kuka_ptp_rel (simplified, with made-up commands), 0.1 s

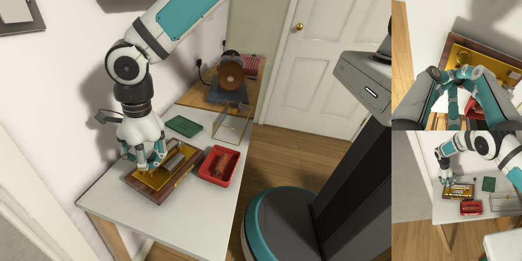R joints -27 60 69 0 51 168, 654 308 95, 0 0 -100, -77 -64 0, 18, tips 0 -14 146, 14 -7 146, 11 17 147, -15 7 146, -12 -7 144. Torso joints 720. Camera 447 606 443, 20 -78 -59, -96 -27 2

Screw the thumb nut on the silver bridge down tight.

PTP_REL {A1 0.00, A2 -0.03, A3 0.05, A4 0.00, A5 -0.02, A6 0.00}
GRIP(2.4)
SET_thumb({thumb_x 0.0, thumb_y -1.0, thumb_z 0.9})
SET_ring({ring_x 2.7, ring_y 3.3, ring_z 0.5})
